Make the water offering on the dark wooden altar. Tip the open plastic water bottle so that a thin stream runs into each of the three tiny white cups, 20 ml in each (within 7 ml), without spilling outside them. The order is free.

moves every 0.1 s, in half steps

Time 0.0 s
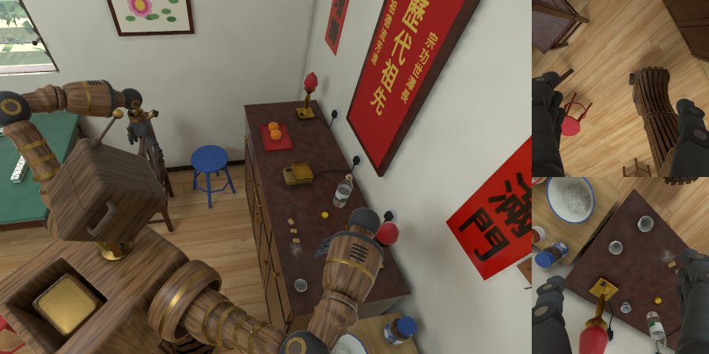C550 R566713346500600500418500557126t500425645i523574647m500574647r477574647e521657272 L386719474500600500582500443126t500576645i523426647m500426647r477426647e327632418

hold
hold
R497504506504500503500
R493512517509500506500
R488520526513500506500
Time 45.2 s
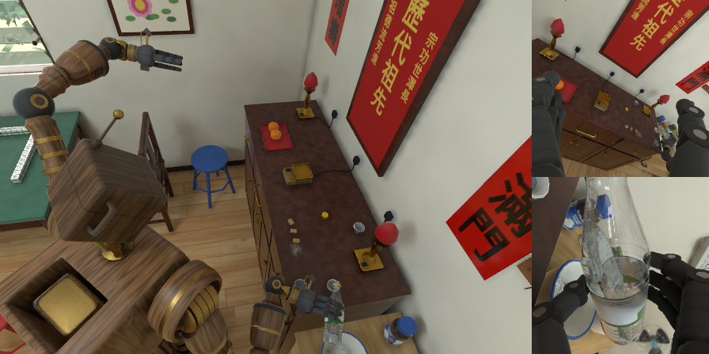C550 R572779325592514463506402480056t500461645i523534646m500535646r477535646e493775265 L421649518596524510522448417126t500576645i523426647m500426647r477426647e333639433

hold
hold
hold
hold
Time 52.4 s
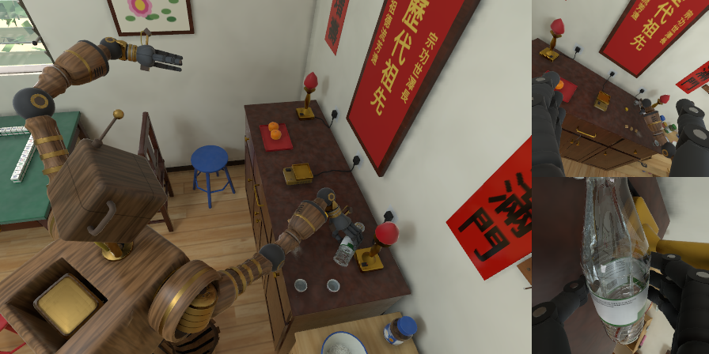C550 R601780396550566444554426460056t500461645i523534646m500535646r477535646e514751366 L421649518596524510522448417126t500576645i523426647m500426647r477426647e333639433

hold
hold
hold
hold
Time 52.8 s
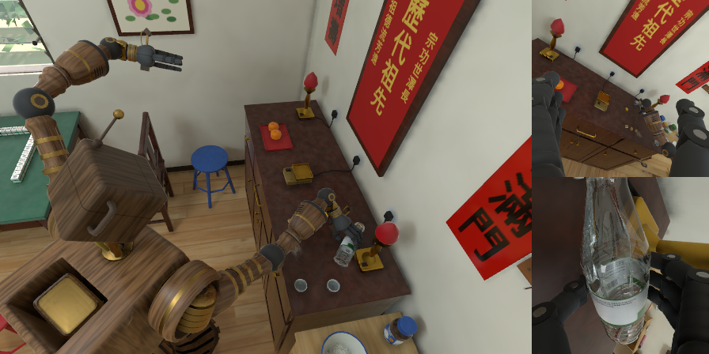C550 R601780396550566444554426460056t500461645i523534646m500535646r477535646e514751366 L421649518596524510522448417126t500576645i523426647m500426647r477426647e333639433

hold
R498496500
R498494500498500502500
hold
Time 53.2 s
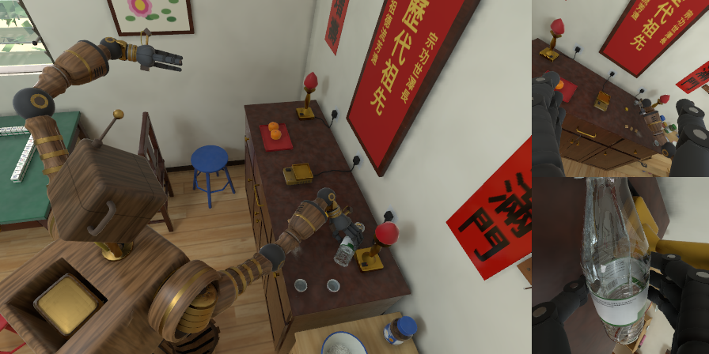C550 R601780396550566444554426461056t500461645i523534646m500535646r477535646e514750366 L421649518596524510522448417126t500576645i523426647m500426647r477426647e333639433

hold
hold
hold
hold
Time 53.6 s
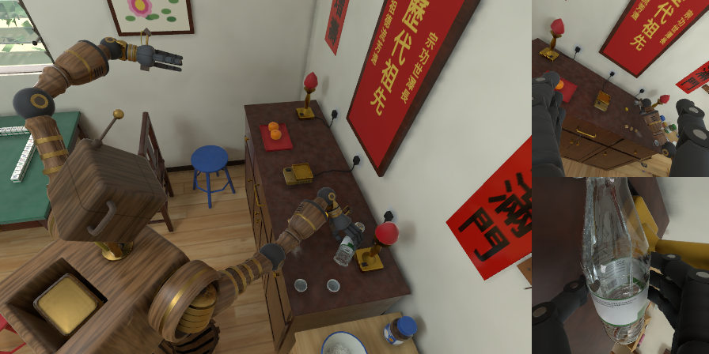C550 R601780396550566443554426461056t500461645i523534646m500535646r477535646e514750366 L421649518596524510522448417126t500576645i523426647m500426647r477426647e333639433

hold
hold
hold
hold
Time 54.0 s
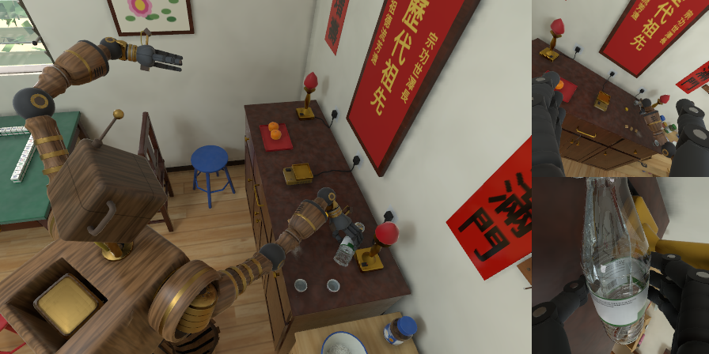C550 R601780396550566443554426461056t500461645i523534646m500535646r477535646e514750366 L421649518596524510522448417126t500576645i523426647m500426647r477426647e333639433

hold
hold
hold
hold
